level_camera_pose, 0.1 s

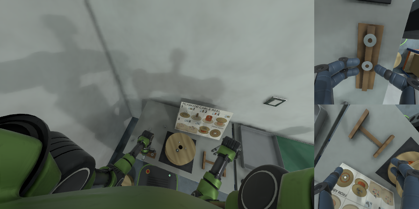R 465 845 181, 0 100 0, -90 0 -43, 112, tips 0 -65 145, 12 64 147, -12 64 147. L -93 1022 187, 0 100 0, -32 0 -95, 29, tips 0 24 130, 12 -22 131, -12 -22 131. Base. Camera 1033, 0 83 56, 100 0 0
R616711295500600500410500457112t500500500i500500500m500500500 L477755297500600500468500405029t500500500i500500500m500500500 B500500500

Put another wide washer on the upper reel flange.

L477755297500600500468500405023t500495500i500505500m500506500
